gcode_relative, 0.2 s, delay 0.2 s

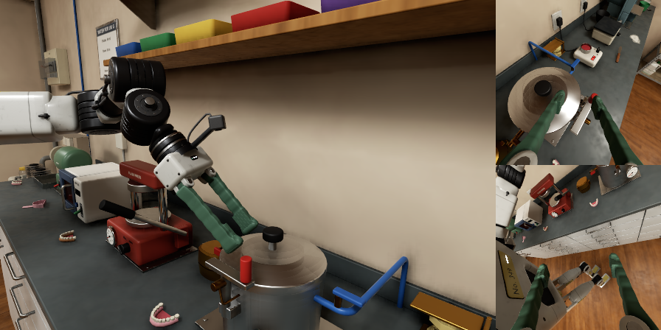R 335 -195 1275, 8 67 -74, 70 -57 -44, 124. L 800 85 1147, 65 -25 -72, -35 -94 0, 57. Camera 812 -375 1358, 0 98 -21, 100 0 1

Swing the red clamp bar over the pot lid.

T1 G91 G1 X0.0 Y-0.1 Z0.0
T2 G91 G1 X8.7 Y-11.5 Z-11.1 A0.0 B0.2 C0.7 S34.2
